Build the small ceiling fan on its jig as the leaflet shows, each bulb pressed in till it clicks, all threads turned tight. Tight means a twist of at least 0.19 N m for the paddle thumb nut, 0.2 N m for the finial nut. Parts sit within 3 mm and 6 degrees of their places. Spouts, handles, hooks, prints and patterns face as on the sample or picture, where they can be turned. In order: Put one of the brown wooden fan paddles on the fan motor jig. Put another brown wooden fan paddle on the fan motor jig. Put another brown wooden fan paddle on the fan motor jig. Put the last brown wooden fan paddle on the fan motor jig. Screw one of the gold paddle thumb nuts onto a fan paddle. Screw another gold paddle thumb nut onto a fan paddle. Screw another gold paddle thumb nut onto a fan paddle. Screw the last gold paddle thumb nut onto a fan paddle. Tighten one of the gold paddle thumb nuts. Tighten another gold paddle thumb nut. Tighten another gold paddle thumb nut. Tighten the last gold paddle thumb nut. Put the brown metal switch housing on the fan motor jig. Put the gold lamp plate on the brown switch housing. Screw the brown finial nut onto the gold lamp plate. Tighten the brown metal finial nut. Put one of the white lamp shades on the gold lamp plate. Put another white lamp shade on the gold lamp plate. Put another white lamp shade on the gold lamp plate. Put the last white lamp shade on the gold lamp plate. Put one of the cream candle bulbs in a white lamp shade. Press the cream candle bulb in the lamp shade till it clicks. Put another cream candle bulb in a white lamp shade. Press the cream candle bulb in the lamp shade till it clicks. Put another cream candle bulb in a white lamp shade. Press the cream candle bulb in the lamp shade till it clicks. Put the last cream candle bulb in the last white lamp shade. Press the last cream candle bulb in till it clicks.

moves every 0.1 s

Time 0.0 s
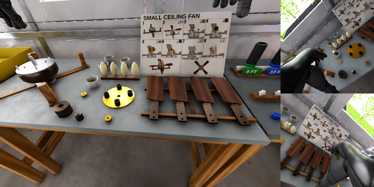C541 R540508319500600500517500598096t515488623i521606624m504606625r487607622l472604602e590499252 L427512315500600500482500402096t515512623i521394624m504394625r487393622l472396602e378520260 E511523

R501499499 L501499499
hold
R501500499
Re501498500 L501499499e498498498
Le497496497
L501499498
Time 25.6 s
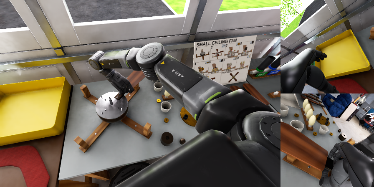C552 R479640362509599505584495446025t516519607i516573607m506544565r490541557l478541552e511566333 L369581289500600500547500412096t515512623i521394624m504394625r487393622l472396602e370541190 E472552

Rm500499507r500499504l501497505
Rm500500505r500500503l501498506
Rm500501504r500500502
Rl500501503
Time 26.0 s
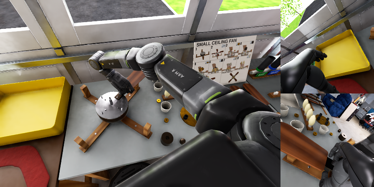C552 R479640362509599505584495446027t516517607i516576608m506543573r490540563l478539558e511566333 L369581289500600500547500412096t515512623i521394624m504394625r487393622l472396602e370541190 E472552

R501498500r500500502l500500502
R502496499r500500502
R504484499r500500502
R510472498r500500502
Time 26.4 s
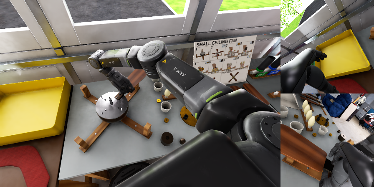C552 R480636362509599505584495446028t516517607i516576608m506544574r490540565l478539560e513564334 L369581289500600500547500412096t515512623i521394624m504394625r487393622l472396602e370541190 E472552

R528472497500499501500e537471519
R549482493500497500500e553469521
R565494490499495500500
R570501488499492500500
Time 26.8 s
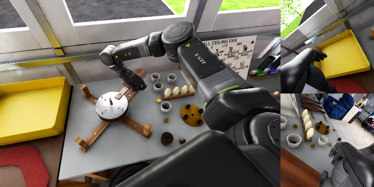C552 R498630359508599505587495451028t516517607i516576608m506544574r490540566l478539560e531553341 L369581289500600500547500412096t515512623i521394624m504394625r487393622l472396602e370541190 E472552

R571506488500490501500
R570508488500489501500
R570509488500490500500
R570510489499490500500
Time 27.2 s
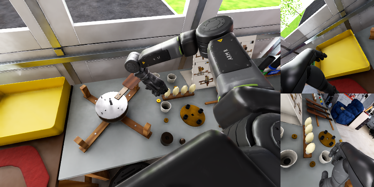C552 R525634355506600507593497464028t516517607i516576608m506544574r490540566l478539560e558550342 L369581289500600500547500412096t515512623i521394624m504394625r487393622l472396602e369541190 E472552

R570509489500489500500
R570509489500489500500
R570509489500489500500
R570510488500490501500
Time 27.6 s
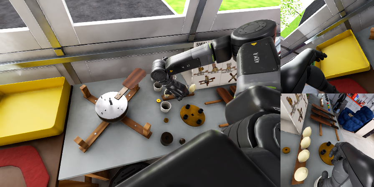C552 R552638351504600508598497478028t516517607i516576608m506544574r490540566l478539560e582549335 L369581289500600500547500412096t515512623i521394624m504394625r487393622l472396602e369541190 E472552

R569510488500490501500e564510459
R568509488500489500500e564515450
R570509489500489500500e559513444
R570509489501490500500e552507440
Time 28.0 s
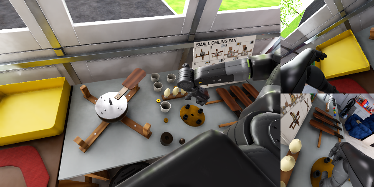C552 R579642347502600508600499493028t516517607i516576608m506544574r490540566l478539560e607553317 L369581289500600500547500412096t515512623i521394624m504394625r487393622l472396602e369541190 E472552

R569509490501490500500e544502439
R569508489500489500500e537498439
R569509489500489500500e530494441
R569509489500489500500e524492445
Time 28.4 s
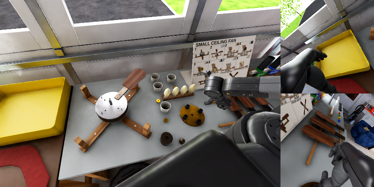C552 R605646343500600508600499507028t516517607i516576608m506544574r490540566l478539560e622553293 L369581290500600500547500412096t515512623i521394624m504394625r487393622l472396602e369541190 E472552

R568509490501490500500
R567508490501490500500
R559507491500492500500
R551506492500495500500
